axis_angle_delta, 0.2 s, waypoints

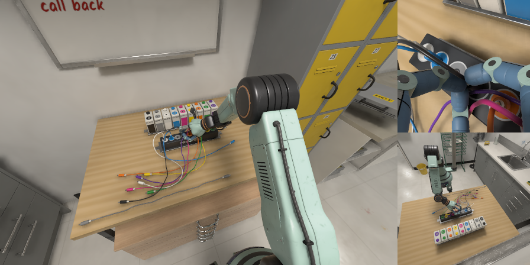R 627 84 76, 46 66 -59, 10 -70 -70, 3, tips 0 -6 132, 14 2 132, -9 0 131. Base. Camera 44 185 647, 68 -23 -70, -32 -95 0

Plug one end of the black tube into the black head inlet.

position: 0.2 -0.1 -0.4; rotation: -0.06 0.89 -0.44 0.8; gripper: 1.3; thumb: 0.0 2.2 -1.8; index: -2.7 -0.9 -2.3; middle: 2.2 -0.8 -2.2
base: 0.0 0.0 0.0
